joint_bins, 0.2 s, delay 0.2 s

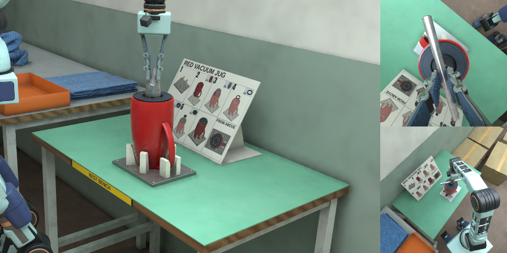R joints 28 25 6 99 -3 56 -87, 479 -202 1027, 0 0 -100, -91 42 0, 16. Torso joints 387. Base. Camera -118 -1653 1391, 43 85 -32, 90 -44 5

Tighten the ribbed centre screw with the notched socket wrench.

118 129 115 127 135 128 187 0 128 128 128 128
